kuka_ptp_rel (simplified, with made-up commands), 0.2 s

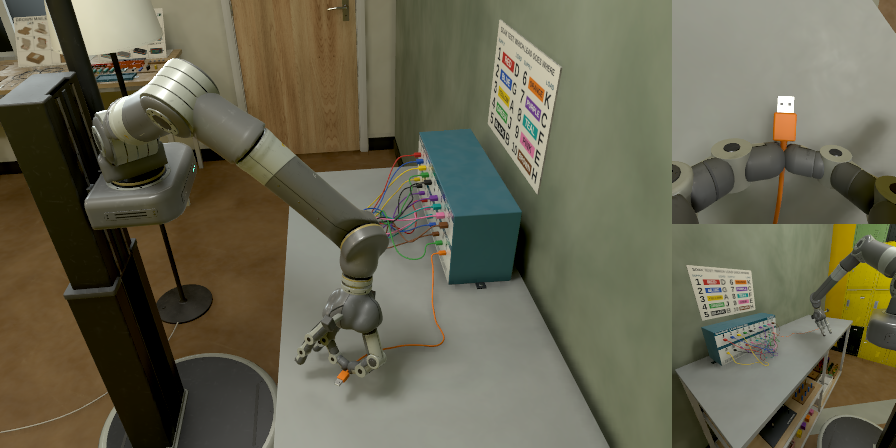R joints 57 59 32 91 131 -60 67, 509 -412 61, -15 -28 -95, -77 64 -7, 0, tips 0 -11 158, 30 100 174, 0 9 161, -30 105 172. Torso joints 890. Base. Camera 477 -1133 893, 3 83 -55, 100 -7 -5

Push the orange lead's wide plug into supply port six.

PTP_REL {A1 1.52, A2 -5.19, A3 1.25, A4 8.18, A5 -7.21, A6 8.07, A7 0.21}
SET_thumb({thumb_x 0.0, thumb_y 3.0, thumb_z -1.0})
SET_middle({middle_x 0.0, middle_y -3.0, middle_z -1.9})
